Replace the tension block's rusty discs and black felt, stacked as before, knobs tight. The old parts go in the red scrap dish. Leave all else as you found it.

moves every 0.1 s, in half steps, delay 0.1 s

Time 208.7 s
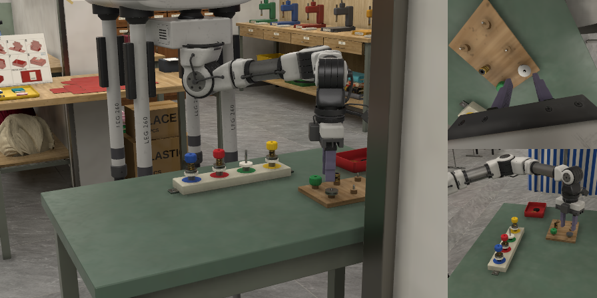C515 R557609584499600501496501400043e561556674

R503506497
R501504499
hold
hold
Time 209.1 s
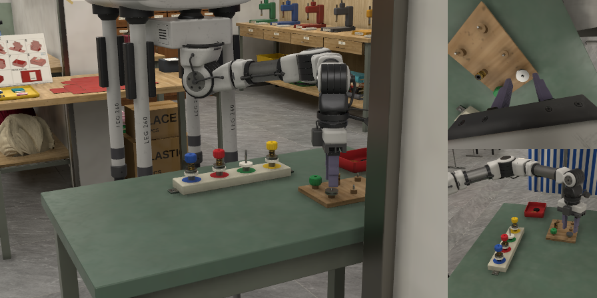C515 R558611583500600500496500400043e561557673

hold
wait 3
R500504500
R500510500
R500522500
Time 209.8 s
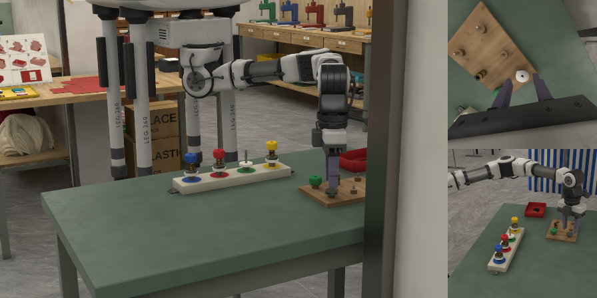C515 R558612583500600500496500400043e561557673

R500530500
R500528500
R500518500
hold
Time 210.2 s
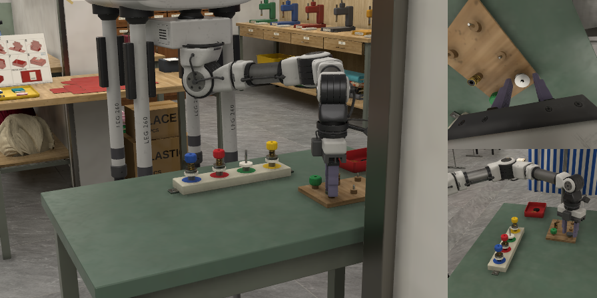C515 R557617583500600500496500400043e561559673

hold
R500500500500500500478
hold
hold
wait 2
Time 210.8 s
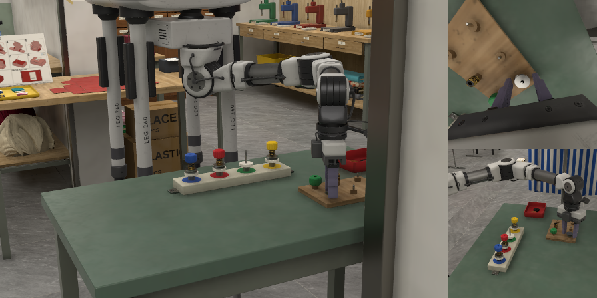C515 R557617583500600500496500400036e562560673

hold
hold
R500500500500500500491
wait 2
R500490500
R500478500e500498503
R497458503
